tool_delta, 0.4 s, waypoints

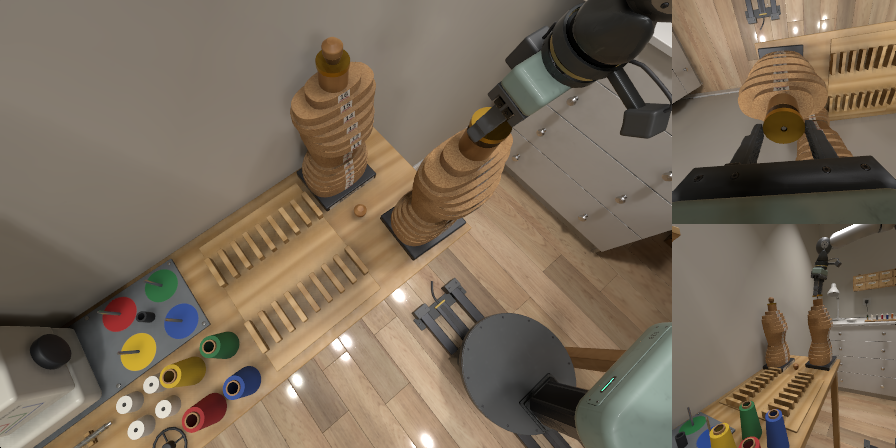R 212 353 276, -12 98 17, -82 0 -57, 55. Base. Camera 756, -2 94 34, 100 2 0

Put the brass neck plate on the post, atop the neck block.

R503499510500500500490 B500500500
